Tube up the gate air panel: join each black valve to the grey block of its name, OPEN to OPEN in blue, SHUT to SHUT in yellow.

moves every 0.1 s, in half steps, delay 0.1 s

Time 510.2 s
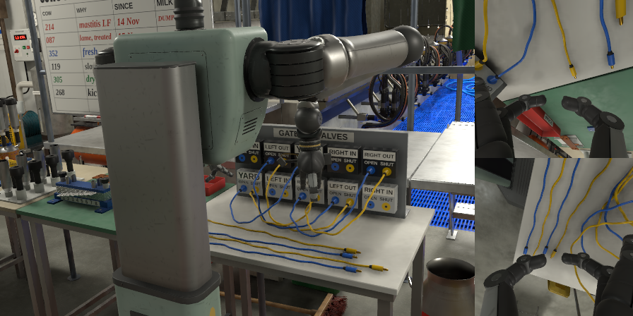C515 R549626580502600490514509599021t500480629i523602629m500519630r477602629e599521547 L460634661493595531415511448021t500520629i523397629m500481631r477399631e401528641

R528528443486536502500 L480520490502466508500
R524538450487534504500 L481528493502466508500
R520548458489534504500 L484538497502466506500
R517564467490528503500 L489556499502472506500
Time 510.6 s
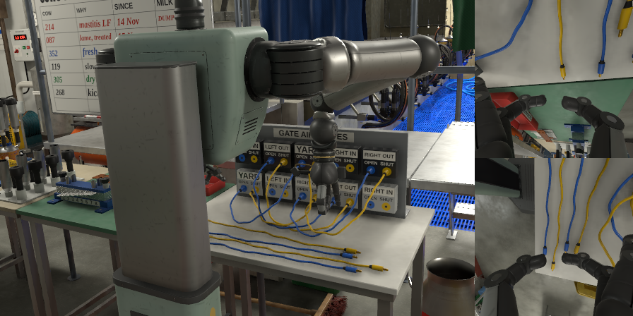C515 R555634569496598481539519590021t500480629i523602629m500519630r477602629e604527538 L455639659480594529431508428021t500520629i523397629m500481631r477399631e409533643

R511574475492522502500 L492566501503478503500e542538501
R506564486 L496560499503488501500
R501546496 L497544499
R497524499 L497526497500500500500
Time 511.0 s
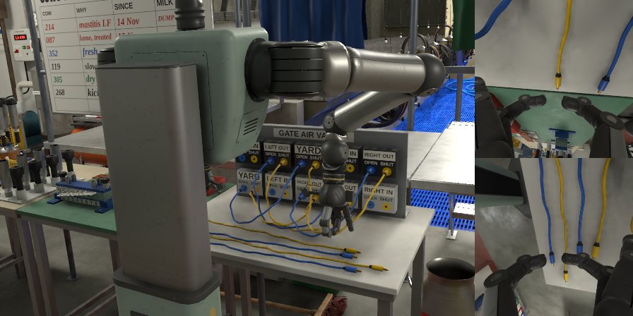C515 R558648564491597477550524583021t500480629i523602629m500519630r477602629e604536537 L454652660474593528441508420021t500520629i523397629m500481631r477399631e415540643

hold
R499498498500502500500
hold
hold
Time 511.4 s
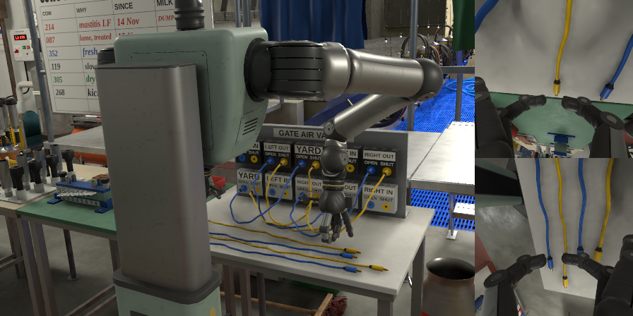C515 R557650564491597477551524583021t500480629i523602629m500519630r477602629e604537537 L453654659474593528441508420021t500520629i523397629m500481631r477399631e415541642

L500498500
hold
R500498500
R499500503
hold
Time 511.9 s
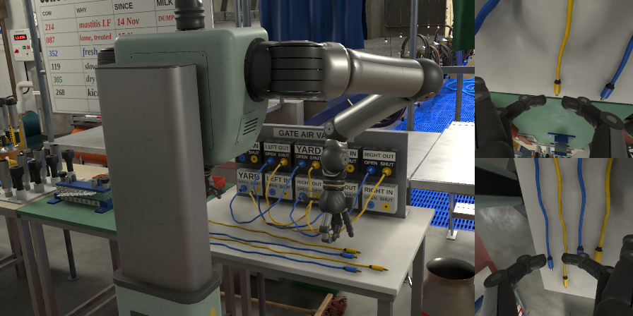C515 R557650564491597477551524583021t500480629i523602629m500519630r477602629e603537538 L454654660474593528441508420021t500520629i523397629m500481631r477399631e415541642

hold
R499498498
hold
R494502489
R485508471
